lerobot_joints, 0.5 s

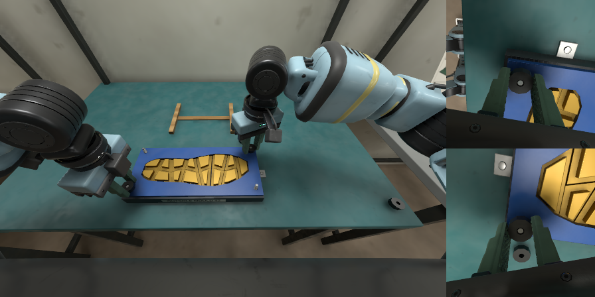R joints 121 26 -83 104 91 -97 -125, 479 -80 56, 0 -1 -100, -39 92 -1, 26. L joints 124 59 -84 137 97 -94 164, 360 230 56, 0 0 -100, 100 -7 0, 26. Torso joints 345. Base. Head 0 52. Camera 210 0 389, 62 0 -78, 0 -100 0
{"right_j1.pos": 121.2, "right_j2.pos": 25.7, "right_j3.pos": -83.2, "right_j4.pos": 103.7, "right_j5.pos": 91.4, "right_j6.pos": -97.3, "right_j7.pos": -124.7, "right_grip.pos": 24, "left_j1.pos": 124.0, "left_j2.pos": 59.4, "left_j3.pos": -84.5, "left_j4.pos": 137.2, "left_j5.pos": 96.9, "left_j6.pos": -94.3, "left_j7.pos": 164.3, "left_grip.pos": 24, "t1.pos": 344.8, "forward.pos": 0.0, "left.pos": 0.0, "turn_left.pos": 0.0, "pan.pos": 0.0, "tilt.pos": 51.6}

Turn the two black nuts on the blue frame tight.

{"right_j1.pos": 121.6, "right_j2.pos": 26.0, "right_j3.pos": -84.0, "right_j4.pos": 103.9, "right_j5.pos": 91.8, "right_j6.pos": -96.6, "right_j7.pos": -79.3, "right_grip.pos": 15, "left_j1.pos": 122.7, "left_j2.pos": 59.2, "left_j3.pos": -83.5, "left_j4.pos": 137.1, "left_j5.pos": 96.7, "left_j6.pos": -94.8, "left_j7.pos": 112.1, "left_grip.pos": 15, "t1.pos": 346.0, "forward.pos": 0.0, "left.pos": 0.0, "turn_left.pos": 0.0, "pan.pos": 0.0, "tilt.pos": 51.6}
